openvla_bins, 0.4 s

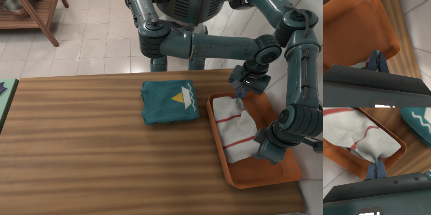R 293 -39 589, 7 56 82, -80 -46 38, 5. L 318 151 505, 7 59 81, -59 67 -44, 6. Base. Camera 665, 3 -41 -91

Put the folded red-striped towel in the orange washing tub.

139 131 138 129 130 127 11 139 132 139 128 132 126 13 128 128 128
